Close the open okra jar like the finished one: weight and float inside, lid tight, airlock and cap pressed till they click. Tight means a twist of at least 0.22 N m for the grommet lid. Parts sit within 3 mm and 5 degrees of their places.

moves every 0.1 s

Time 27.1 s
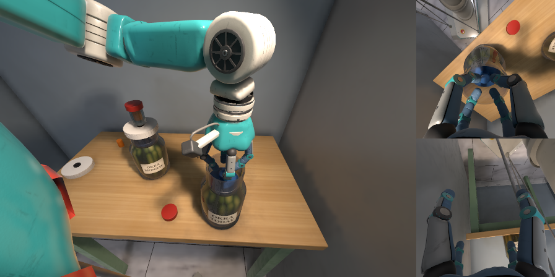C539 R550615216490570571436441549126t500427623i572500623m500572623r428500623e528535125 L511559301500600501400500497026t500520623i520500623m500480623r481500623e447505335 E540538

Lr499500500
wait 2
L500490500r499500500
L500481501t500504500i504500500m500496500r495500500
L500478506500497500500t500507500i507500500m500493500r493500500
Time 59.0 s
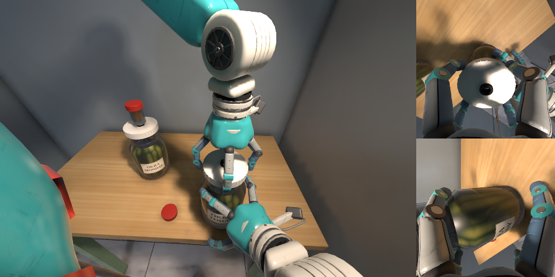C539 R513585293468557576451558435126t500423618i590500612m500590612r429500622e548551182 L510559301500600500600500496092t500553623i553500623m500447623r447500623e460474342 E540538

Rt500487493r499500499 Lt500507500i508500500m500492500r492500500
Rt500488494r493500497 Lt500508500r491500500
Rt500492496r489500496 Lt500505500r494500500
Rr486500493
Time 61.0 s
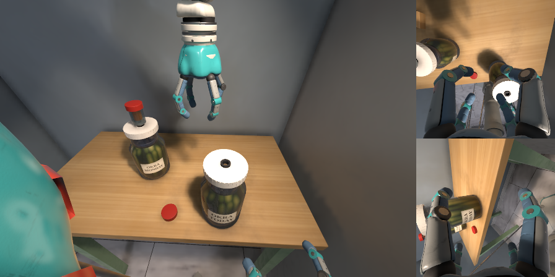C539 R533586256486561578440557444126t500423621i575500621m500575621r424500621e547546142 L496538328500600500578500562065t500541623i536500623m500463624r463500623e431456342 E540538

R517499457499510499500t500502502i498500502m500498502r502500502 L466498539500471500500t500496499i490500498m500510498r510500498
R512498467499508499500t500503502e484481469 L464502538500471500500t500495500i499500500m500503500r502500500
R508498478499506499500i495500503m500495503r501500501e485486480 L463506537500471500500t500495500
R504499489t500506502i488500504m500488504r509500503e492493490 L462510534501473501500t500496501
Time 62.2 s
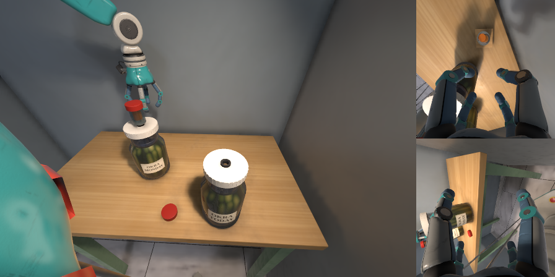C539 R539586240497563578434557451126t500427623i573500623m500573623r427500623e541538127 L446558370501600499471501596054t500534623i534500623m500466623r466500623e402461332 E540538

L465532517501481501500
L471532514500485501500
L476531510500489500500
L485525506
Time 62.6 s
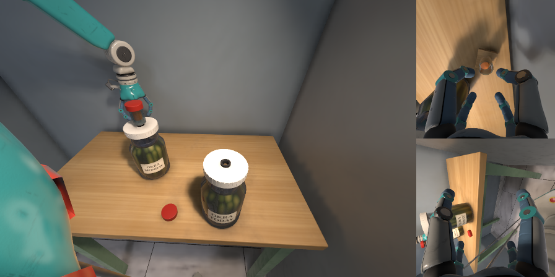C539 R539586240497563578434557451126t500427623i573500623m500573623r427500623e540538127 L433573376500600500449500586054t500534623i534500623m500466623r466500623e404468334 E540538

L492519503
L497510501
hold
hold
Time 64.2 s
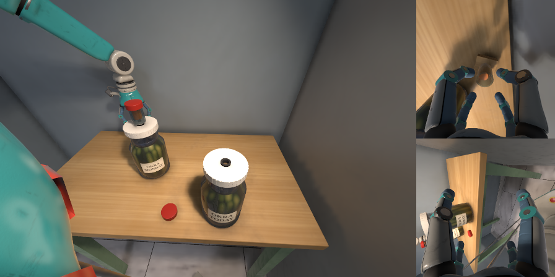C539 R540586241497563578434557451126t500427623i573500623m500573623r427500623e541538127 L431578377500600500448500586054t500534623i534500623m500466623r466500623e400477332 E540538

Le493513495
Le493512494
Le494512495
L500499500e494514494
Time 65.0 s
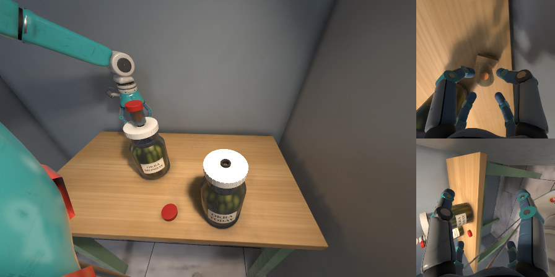C539 R540586241497563578434557451126t500427623i573500623m500573623r427500623e541538128 L431578377500600500448500586054t500534623i534500623m500466623r466500623e395489326 E540538

hold
hold
hold
L500504499
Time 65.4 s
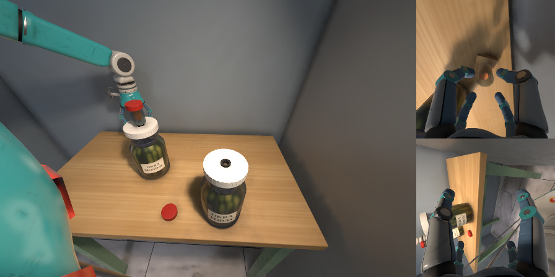C539 R540586241497563578434557451126t500427623i573500623m500573623r427500623e541538128 L431578377500600500448500586054t500534623i534500623m500466623r466500623e395489326 E540538

L500510498
L500516498
L500519499
L500517500
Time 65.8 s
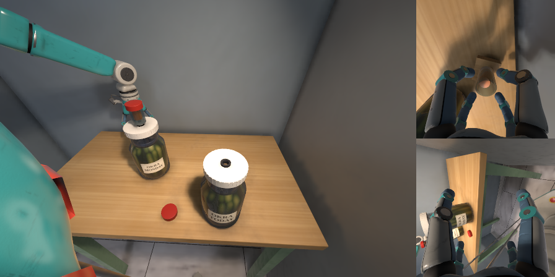C539 R540586241497563578434557451126t500427623i573500623m500573623r427500623e541538127 L431586377500600500448500586054t500534623i534500623m500466623r466500623e396494326 E540538

L500513500
L500506500
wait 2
Lt500495500i495500500m500505500r505500500
hold
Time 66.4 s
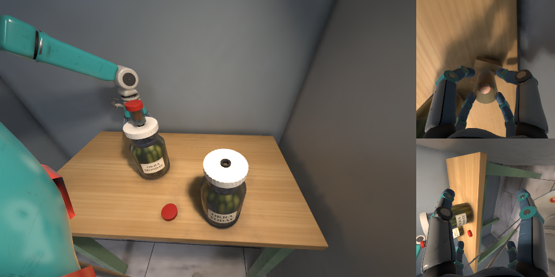C539 R540586241497563578434557451126t500427623i573500623m500573623r427500623e541538128 L431589377500600500448500586053t500533623i533500623m500467623r467500623e398496326 E540538

Lt500495500i495500500m500505500r505500500
Lt500495500i495500500m500505500r505500500
Lt500495500i495500500m500505500r505500500
Lt500495500i495500500m500505500r505500500
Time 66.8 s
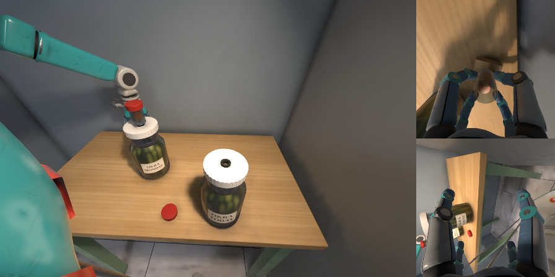C539 R540586241497563578434557451126t500427623i573500623m500573623r427500623e541538128 L431589377500600500448500586040t500526623i527500623m500473623r473500623e398496326 E540538

Lt500495500i495500500m500505500r505500500
Lt500495500i495500500m500505500r505500500
Lt500497500i495500500m500506500r505500500
Lt500496499i494500498m500506498r506500498
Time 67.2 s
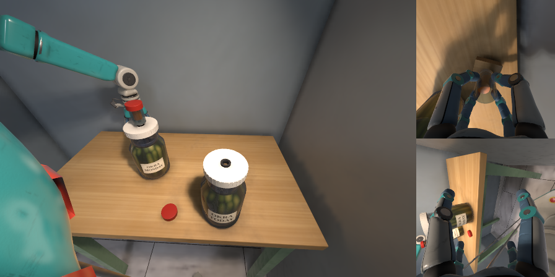C539 R540586241497563578434557451126t500427623i573500623m500573623r427500623e541538128 L431588377500600500448500586032t500523624i523500624m500477624r477500624e398496326 E540538

Lt500488494i482500491m500518491r518500491
Lt500480489i472500483m500529483r528500483
Lt500477487i469500481m500531480r531500481
Lt500478488
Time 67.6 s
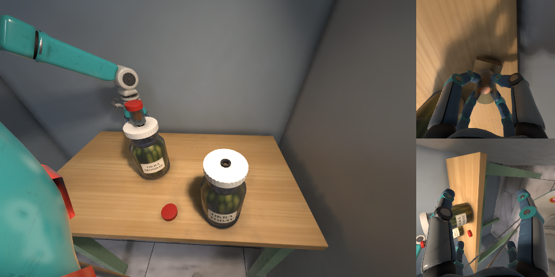C539 R540586241497563578434557451126t500427623i573500623m500573623r427500623e541538127 L431589377500600500448500586029t500521623i521500623m500478623r479500623e398496326 E540538

Li470500482
Lm500530481
hold
L500495500
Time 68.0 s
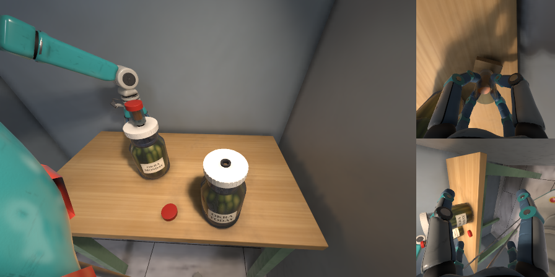C539 R540586241497563578434557451126t500427623i573500623m500573623r427500623e541538127 L431589377500600500448500586029t500521623i521500623m500479623r479500623e398496326 E540538

L500489500
L500480500
L501472499
L504465497
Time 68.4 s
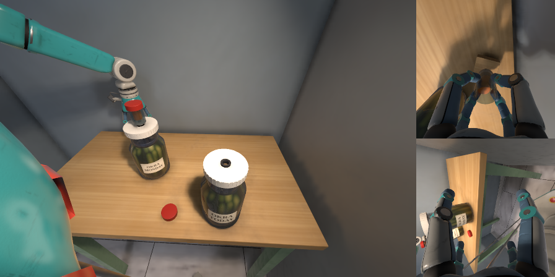C539 R540586241497563578434557451126t500427623i573500623m500573623r427500623e541538127 L432581377500600500448500586029t500521623i521500623m500479623r479500623e395491326 E540538

L509460494
L514458491
L519459488
L522462485
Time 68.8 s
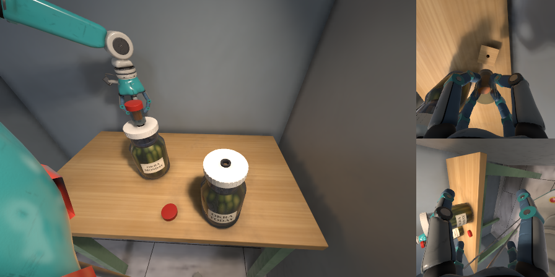C539 R540586241497563578434557451126t500427623i573500623m500573623r427500623e541538128 L437563373500600500448500586029t500521623i521500623m500479623r479500623e392480325 E540538

L524466483500499500500
L527468481
L529470479
L530472478
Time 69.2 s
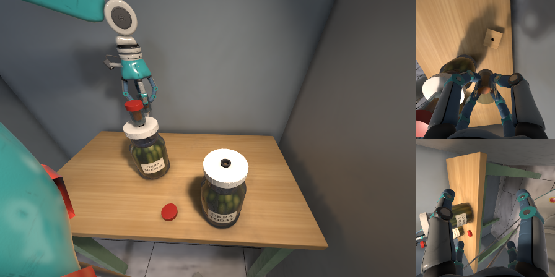C539 R540586241497563578434557451126t500427623i573500623m500573623r427500623e541538128 L449549365500600501448499585029t500521623i521500623m500479623r479500623e392473326 E540538

L530474476
L531477475
L532479474
L533481473
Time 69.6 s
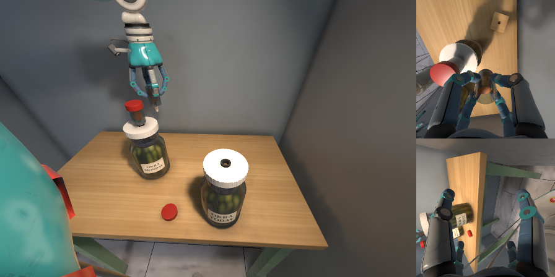C539 R540586241497563578434557451126t500427623i573500623m500573623r427500623e541538128 L463539353500600501448499585029t500521623i521500623m500479623r479500623e396474329 E540538

L533482472
L532484471
L532486470
L533489470
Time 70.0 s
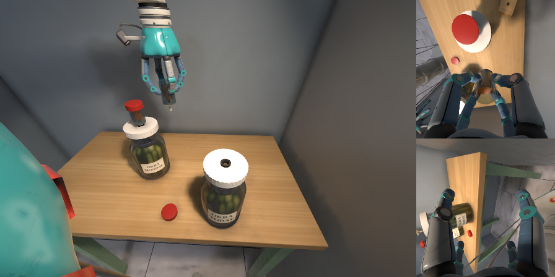C539 R540586241497563578434557451126t500427623i573500623m500573623r427500623e541538128 L477532341500600500448499585029t500521623i521500623m500479623r479500623e405479334 E540538

L532491469
L532492468
L531494467
L531498466
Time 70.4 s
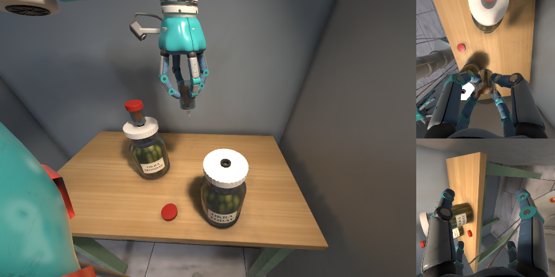C539 R540586241497563578434557451126t500427623i573500623m500573623r427500623e541538127 L491529327500600500448500585029t500521623i521500623m500479623r479500623e421485339 E540538

L530501465e541503508
L529504464e541501506
L527507464e542509501
L523511467e537505500
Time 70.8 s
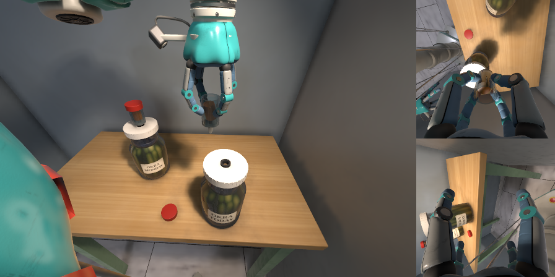C539 R540586241497563578434557451126t500427623i573500623m500573623r427500623e540538128 L504532311500600500448500585029t500521623i521500623m500479623r479500623e439489342 E540538

L518514472e532504498
L513514480
L507513488
L502510494
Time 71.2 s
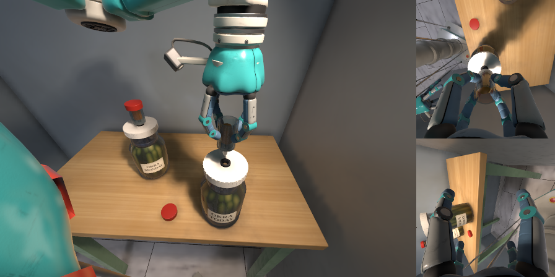C539 R540586241497563578434557451126t500427623i573500623m500573623r427500623e540538128 L510538302499600500448500585029t500521623i521500623m500479623r479500623e450491340 E540538

hold
L500500499
hold
hold
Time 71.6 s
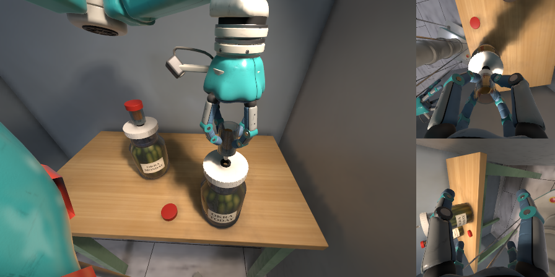C539 R540586241497563578434557451126t500427623i573500623m500573623r427500623e540538127 L510539301500600500448500585029t500521623i521500623m500479623r479500623e450492340 E540538

L500502500
L500505500
L500508500
L500510500
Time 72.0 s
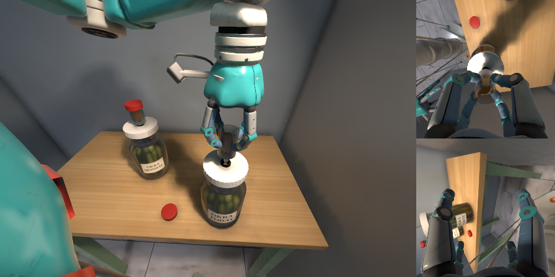C539 R540586241497563578434557451126t500427623i573500623m500573623r427500623e541538127 L510542301500600500448500585029t500521623i521500623m500479623r479500623e450494340 E540538

L500511499
L500511499
L500510499
L500508500
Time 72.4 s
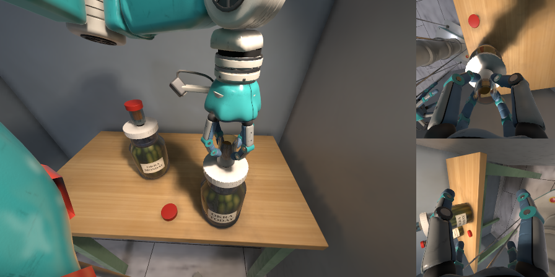C539 R540586241497563578434557451126t500427623i573500623m500573623r427500623e541538127 L511546301500600500448500585029t500521623i521500623m500479623r479500622e449496339 E540538

L499509500i471501482m500530482r529501482
L499513500
L499515500
L499517499
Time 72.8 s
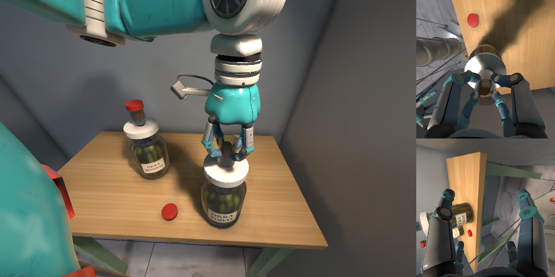C539 R540586241497563578434557451126t500427623i573500623m500573623r427500623e541538128 L511547302501600500448500585029t500521622i521500622m500479622r479500622e449497339 E540538

L499518499
L501499502500500500500
hold
L501502501
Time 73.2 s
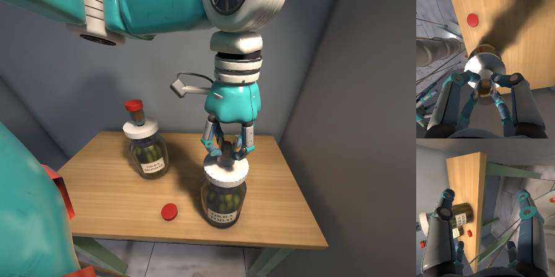C539 R540586241497563578434557451126t500427623i573500623m500573623r427500623e541538127 L511547301501600500448500586029t500521623i521500622m500479622r479500621e449496339 E540538

hold
hold
L501500501
L500500501
L500499501
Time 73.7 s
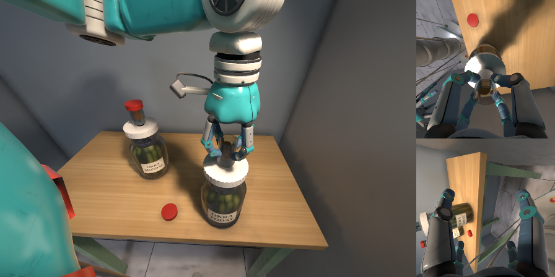C539 R540586241497563578434557451126t500427623i573500623m500573623r427500623e541538128 L511547301501600500448500585029t500521623i521500622m500479622r479500622e449496339 E540538

hold
L500498501
L500497501
hold
L500497501
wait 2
Lt500487494i481500491m500520490r519500491
L500498500t500498499i496500499m500504499r504500499
Lt500501500i501500500m500499500r499500500
L500497501t500502500i502500500m500498500r498500500
L500495501t500503500i503500500m500497500r497500500
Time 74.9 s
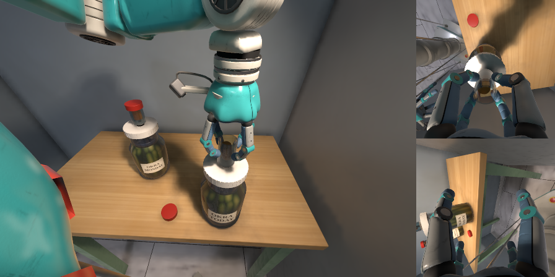C539 R540586241497563578434557451126t500427623i573500623m500573623r427500623e541538127 L511546301501600500448500585034t500523623i524500622m500476623r477500622e449496339 E540538

L500494500t500506500i506500500m500494500r494500500
L500493499t500515500i516500500m500484500r485500501
L500491499t500522500i523500501m500478500r478500501
L500490500t500526500i527500500m500474500r472500500
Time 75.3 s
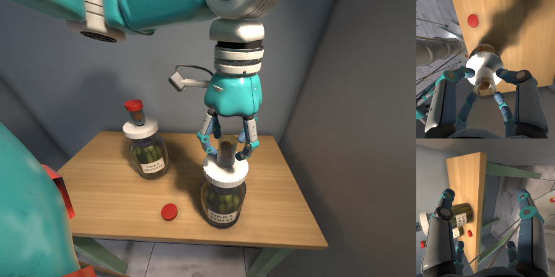C539 R540586241497563578434557451126t500427623i573500623m500573623r427500623e541538127 L511544301501600501448500585060t500537623i537500623m500463623r465500623e449495339 E540538

L499489500t500527500i528500500m500472500r471500500
L500488500t500524500i525500500m500475500r474500500
L501488500r483500499
L502490501i508500499
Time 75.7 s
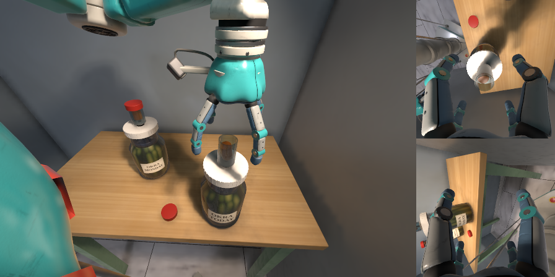C539 R540586241497563578434557451126t500427623i573500623m500573623r427500623e541538127 L511539302501600501448500585121t500568624i568500624m500433624r433500624e450492340 E540538

L503492502
L505494503
L507496503
L508497504
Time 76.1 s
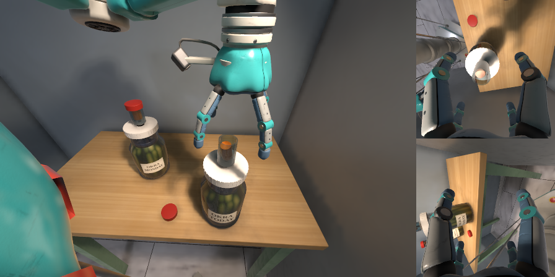C539 R540586241497563578434557451126t500427623i573500623m500573623r427500623e541538127 L513537303501600501448500585126t500570623i570500623m500431623r431500623e452491340 E540538

L509498505
L509499506
L510500506
L510500506
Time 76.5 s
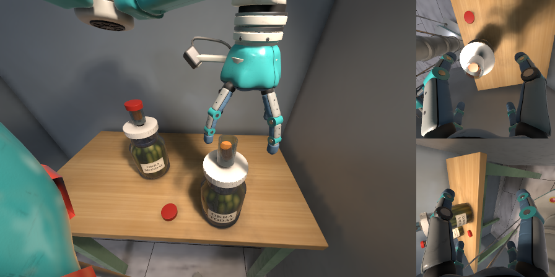C539 R540586241497563578434557451126t500427623i573500623m500573623r427500623e541538127 L517537305501600500448500585126t500570623i570500623m500431623r431500623e454490340 E540538

L510499506500500501500
L510499506
L509499505
L509500505
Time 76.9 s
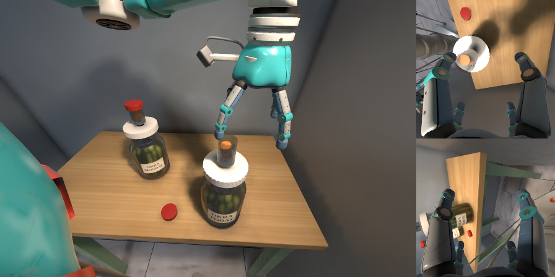C539 R540586241497563578434557451126t500427623i573500623m500573623r427500623e540538127 L522537308500600500448499585126t500570623i570500623m500431623r431500623e457490340 E540538

L508501505
L506503504
L504504503
L502504501
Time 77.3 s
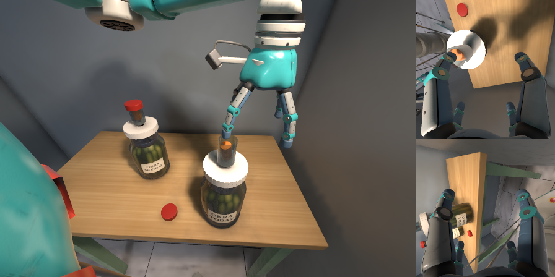C539 R540586241497563578434557451126t500427623i573500623m500573623r427500623e540538127 L525538310500600500448500585126t500570623i570500623m500431623r431500623e459490339 E540538

L501503500
L500505499
L500507499
L500507500
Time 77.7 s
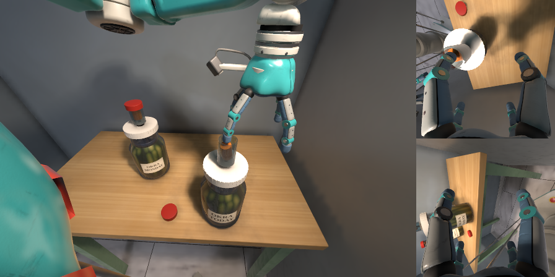C539 R540586241497563578434557451126t500427623i573500623m500573623r427500623e541538127 L525541310500600500448499585126t500570623i570500623m500431623r430500623e459492339 E540538

L500505500
L499503499
L499501499
L500500500i499500501
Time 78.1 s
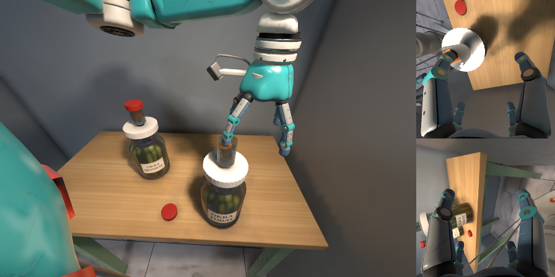C539 R540586241497563578434557451126t500427623i573500623m500573623r427500623e541538127 L525543310499600500448500585126t500570623i570500623m500431623r430500623e459492339 E540538

L501500501
L502500501
L501500501500500499500i497500501
hold
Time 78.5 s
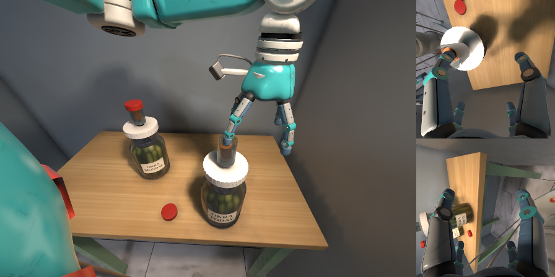C539 R540586241497563578434557451126t500427623i573500623m500573623r427500623e541538128 L526543311499600500448500586126t500570623i572500622m500431623r430500623e459492338 E540538

L500499500
L500496500i496500502
L500492500i495500502
L500487500
